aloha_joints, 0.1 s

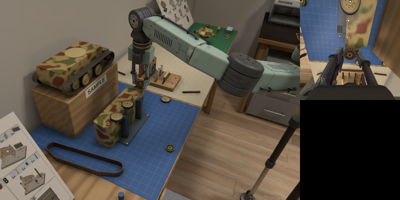R joints -48 106 86 80 -105 -96 -118, 799 66 139, 0 0 -100, 100 -10 0, 38. Torso joints 618. Base. Camera 589 814 667, 17 -76 -63, -97 -25 4
[-0.844, 1.851, 1.504, 1.404, -1.837, -1.677, -2.055, 0.32, 0.618, 0.000, 0.000, 0.000]

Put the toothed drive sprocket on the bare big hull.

[-0.845, 1.843, 1.508, 1.410, -1.831, -1.670, -2.058, 0.24, 0.618, 0.000, 0.000, 0.000]
